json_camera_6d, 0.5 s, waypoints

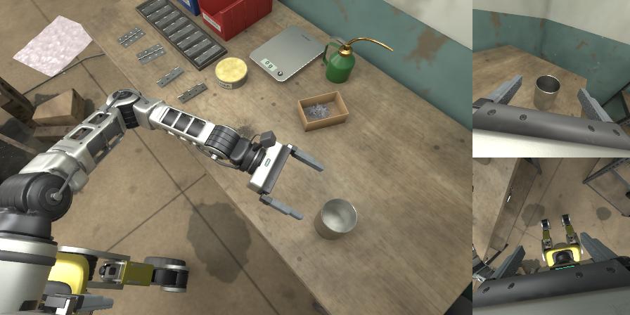R -166 227 310, 8 42 90, -9 90 -42, 110. L 154 70 609, 87 49 0, -46 82 -34, 110. Camera 1606, -8 -42 -90
{"right": {"position": [-0.166, 0.227, 0.310], "rotation": [0.992, 0.051, -0.113, -0.094, 0.904, -0.416], "gripper": 0.110}, "left": {"position": [0.154, 0.070, 0.609], "rotation": [0.163, -0.298, -0.941, -0.464, 0.818, -0.339], "gripper": 0.110}}

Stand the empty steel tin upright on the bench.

{"done": true}
